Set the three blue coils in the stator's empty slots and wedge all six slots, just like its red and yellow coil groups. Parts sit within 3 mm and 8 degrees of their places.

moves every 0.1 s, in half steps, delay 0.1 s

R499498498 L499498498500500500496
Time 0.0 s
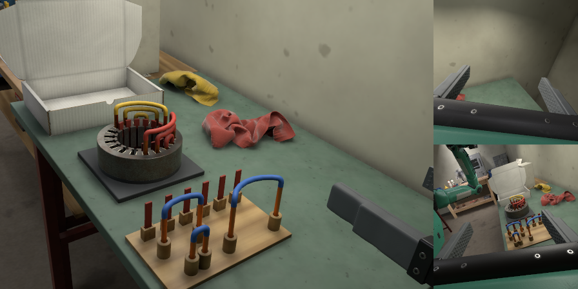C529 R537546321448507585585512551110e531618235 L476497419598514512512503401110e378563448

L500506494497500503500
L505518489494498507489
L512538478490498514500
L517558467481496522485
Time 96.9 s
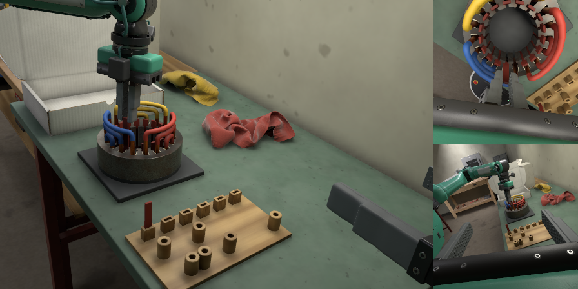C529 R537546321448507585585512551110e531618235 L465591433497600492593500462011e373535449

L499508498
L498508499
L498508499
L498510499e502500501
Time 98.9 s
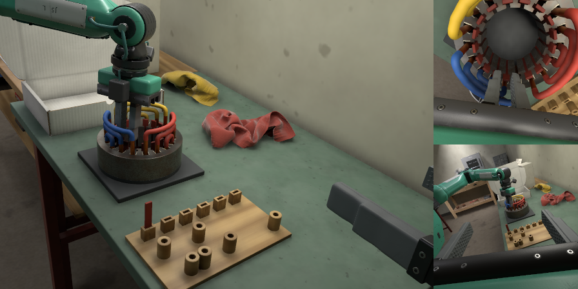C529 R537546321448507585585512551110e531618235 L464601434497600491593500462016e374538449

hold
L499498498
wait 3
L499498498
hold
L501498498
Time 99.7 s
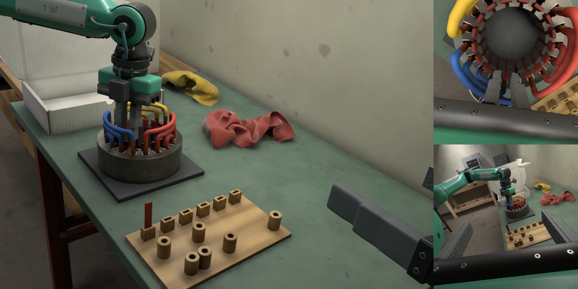C529 R537546321448507585585512551110e531618235 L465601433497600491593500462016e374538449

hold
hold
L499484498
L499466498
L499444498
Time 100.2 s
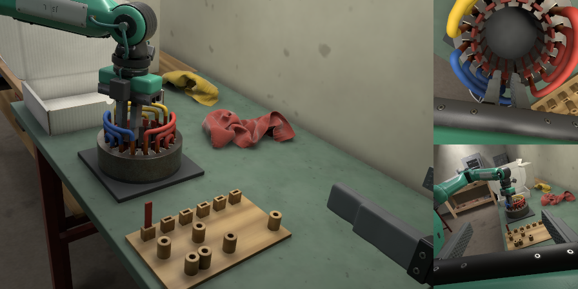C529 R537546321448507585585512551110e531618235 L465600433497600491593500462016e374538449

L500430492500496500500
L509438469502480501500
L520458443502462501503e525470499
L527478425502448501500e540474499
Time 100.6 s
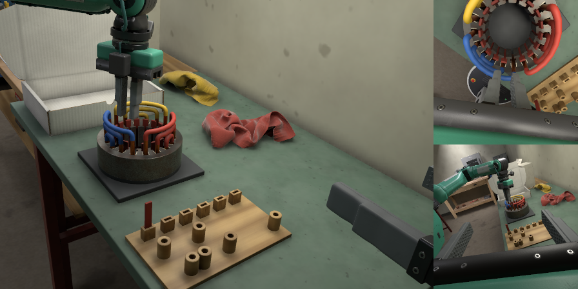C529 R537545321448507585585512551110e531618235 L466587430497600492595500468016e374534448

L530494415502442501505
L531502409500440500500
L531502409500438500500
L531502411500438500500
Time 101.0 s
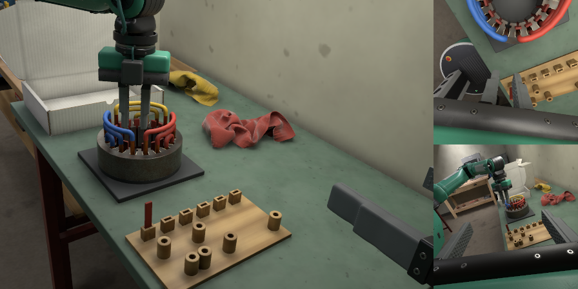C529 R537546321448507585585512551110e531618235 L472585412501600493599500510021e384529448

L530504413498442499503e565480491
L525512424498450499500
L519518439498460499500
L514530456498472499500
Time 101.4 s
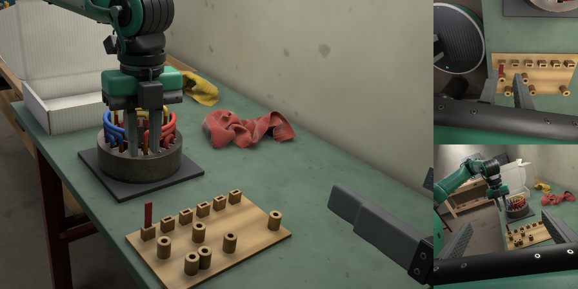C529 R537546321448507585585512551110e531618235 L479587394504600494586499551024e397525446

L509540469498486499500
L505538481498494499500
L501528488500498500500
L499514496
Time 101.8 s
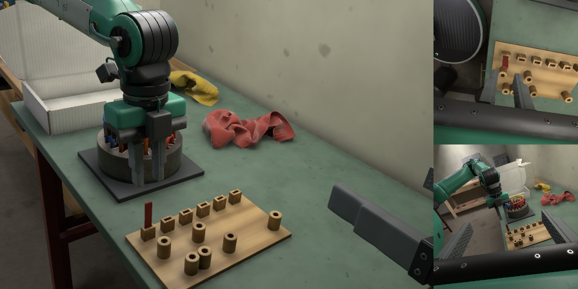C529 R537546321448507585585512551110e531618235 L482594386506600493578500562024e405527446

hold
hold
L498498499
L498500499
L495510503
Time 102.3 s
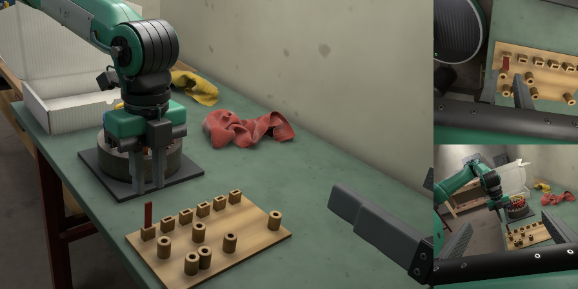C529 R537546321448507585585512551110e531618235 L482596386505600493578500562024e406528445

L490522506
L491528504
L493530502
L498522501
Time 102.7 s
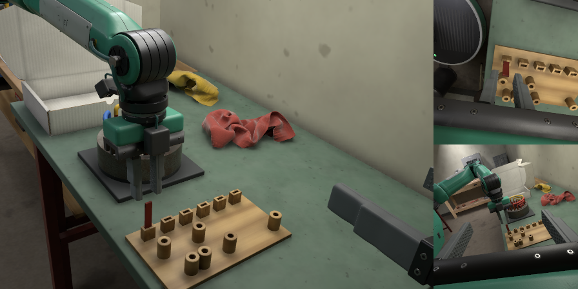C529 R537546321448507585585512551110e531618235 L481601386505600493578500562024e405531446

L498514499
hold
hold
L498498499500502500476
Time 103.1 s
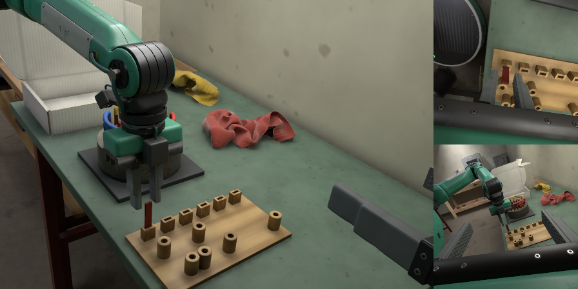C529 R537546321448507585585512551110e531618235 L481605387505600493578500562024e405533446

hold
hold
hold
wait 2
L498484499e498488499
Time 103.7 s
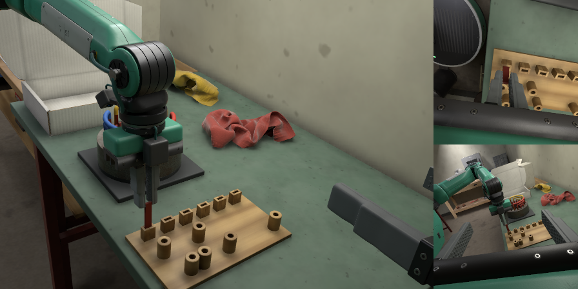C529 R537546321448507585585512551110e531618235 L481604387505600493579500561011e405533446

L498468499e496480499
L498450499e492478500
L498438499e493470496
L498420499
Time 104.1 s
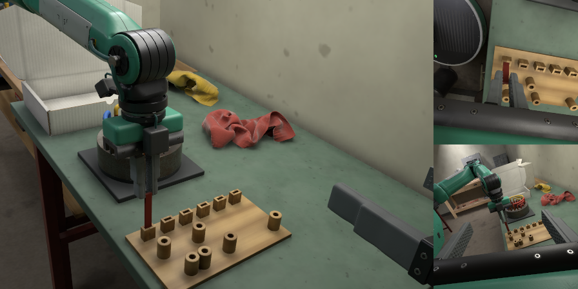C529 R537546321448507585585512551110e531618235 L481598387505600493579500561011e404529446

L498406501
L493402517500506500500
L487412538500516500500
L480440571500532500500
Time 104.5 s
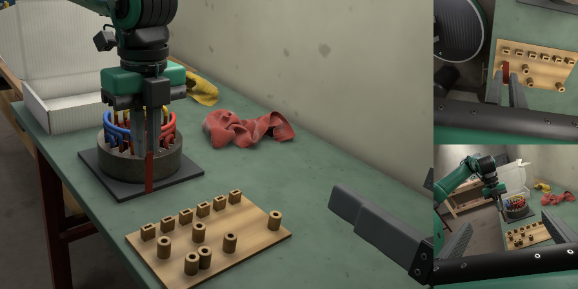C529 R537546321448507585585512551110e531618235 L480579388505600493580500560011e400520445

L474470601500544500500
L469488618500550500500e435524511
L467498619500550500500e442522507
L468504614500550500500
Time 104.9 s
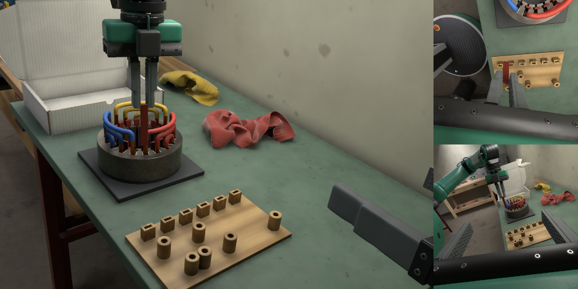C529 R537546321448507585585512551110e531618235 L476570409503600492594500533011e387523447

L471512604500548500500
L477532575500536500500
L484554543500522500500
L494556515502510501500
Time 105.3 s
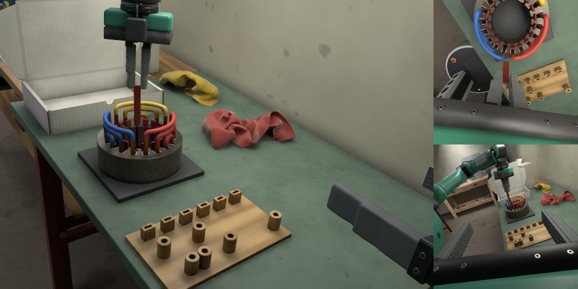C529 R537545321448507585585512551110e531618235 L470574431499599490600501501011e378529448

L499550498
L500538494
L499526496
L497514497
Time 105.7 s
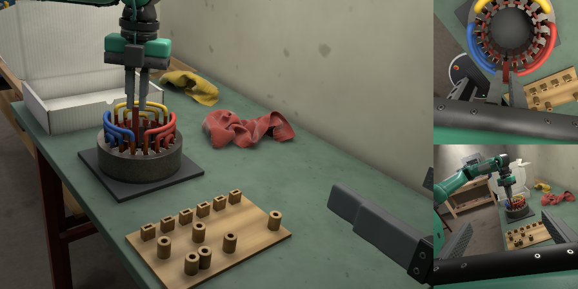C529 R537546321448507585585512551110e531618235 L469585432498600491600501496011e377533449

hold
hold
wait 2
L498502499
L498504499
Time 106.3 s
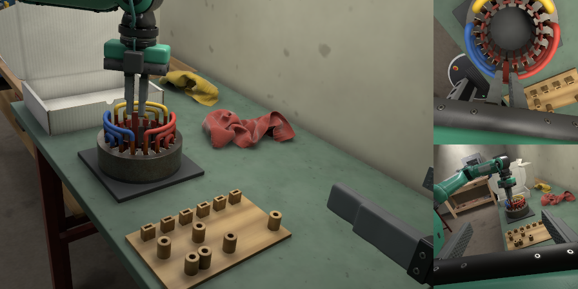C529 R537546321448507585585512551110e531618235 L469587432498600491600501496011e377534449

L498504499
L499506498
L499508498
L498508499
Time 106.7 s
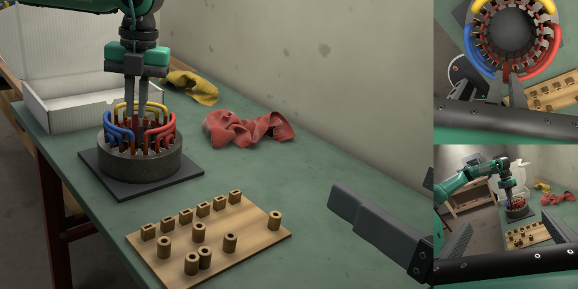C529 R537546321448507585585512551110e531618235 L469588432498600491600501496011e377535449

L498508499
L499508498
L499508498
L500510500
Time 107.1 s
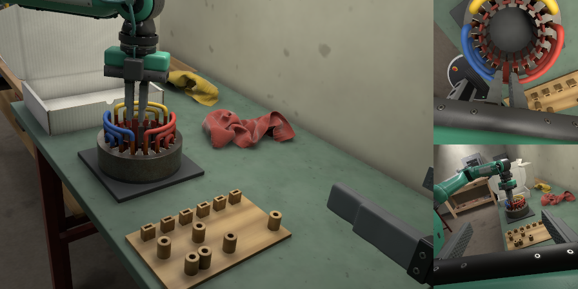C529 R537546321448507585585512551110e531618235 L469591432498600491600501496011e377536449

L500510500
L499508498e500494500
L499508498e500494500
L499508498e504506501
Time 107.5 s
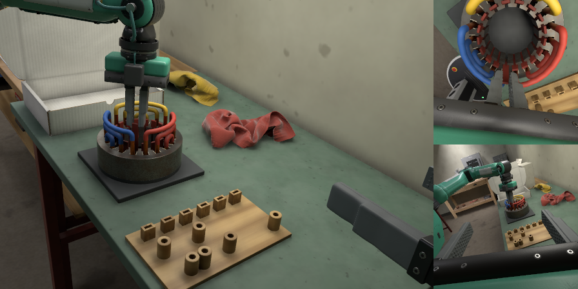C529 R537546321448507585585512551110e531618235 L469593432498600491600501496011e377536449

L499508498e504508501
L498508499
L498508499
L498508499
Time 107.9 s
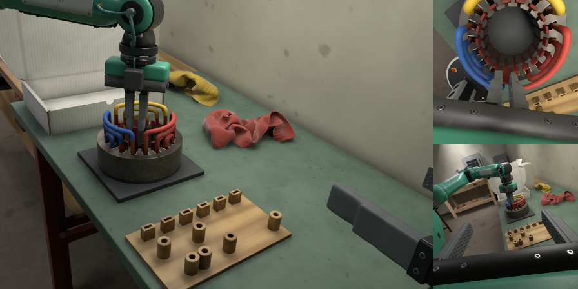C529 R537546321448507585585512551110e531618235 L469595432498600491600501496011e377536449

L499508498
L499510498
L499510498
L498508499
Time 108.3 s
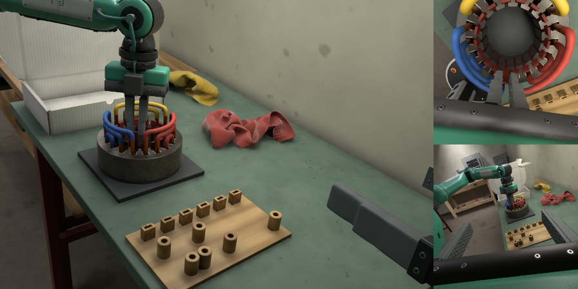C529 R537545321448507585585512551110e531618235 L469598432498600491600501496011e377537449

L500508500
L500508500
L499508498
L499506498500500500510
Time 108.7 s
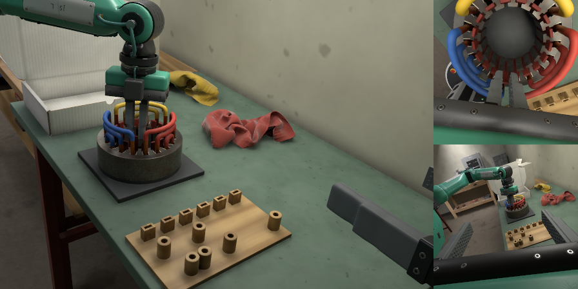C529 R537545321448507585585512551110e531618235 L469600432498600491600501496011e377538449

L498502499500500500505
hold
hold
hold
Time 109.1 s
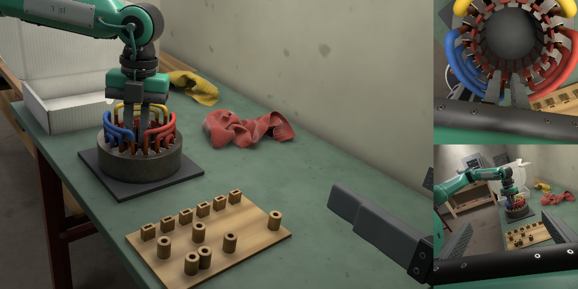C529 R537546321448507585585512551110e531618235 L469601432498600491600501496016e377539449

hold
L499484498
L499466498
L501444498
L498428499502500499513
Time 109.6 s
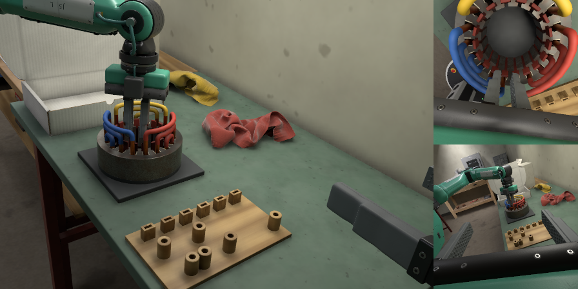C529 R537546321448507585585512551110e531618235 L469597432498600491600501496016e377538449

L491428502510500493500
L486436504519500484527e469474493
L479450507529500479500
L475462508536500475526
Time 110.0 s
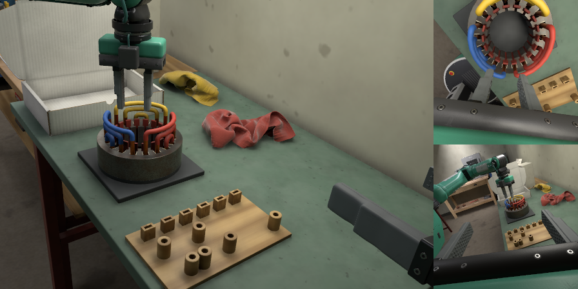C529 R537546321448507585585512551110e531618235 L468583433504600498600495496049e373532448

L473470509537498473500
L473474509537498473525
L475472510539500471500
L475472508539500473514
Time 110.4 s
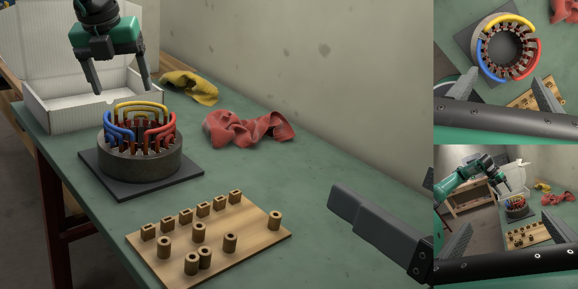C529 R537545321448507585585512551110e531618235 L462576435524594525597477493096e359532446

L478478504531498479500
L484484504521498485500
L493492502510500493500
L498496499
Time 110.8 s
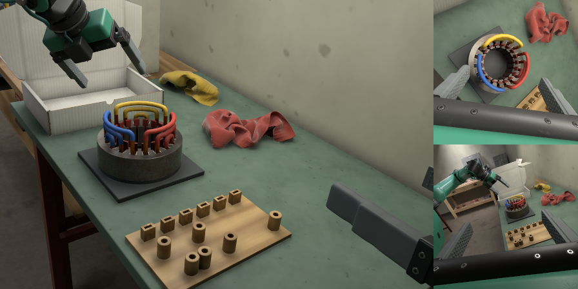C529 R537545321448507585585512551110e531618235 L458571437539580546592463487110e349535443

L499498498500500500500
hold
hold
hold
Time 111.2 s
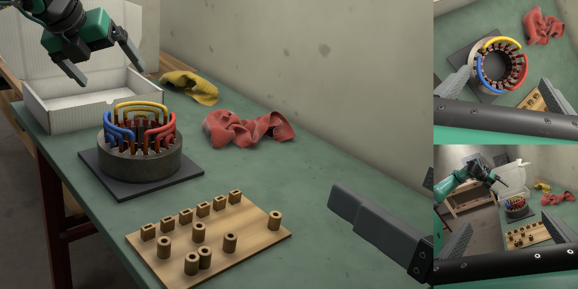C529 R537546321448507585585512551110e531618235 L458570437540579547591462486110e348535443

hold
hold
hold
hold
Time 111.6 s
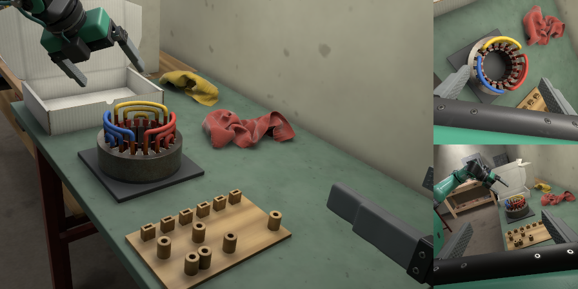C529 R537546321448507585585512551110e531618235 L458570437540579547592462486110e348535443

done
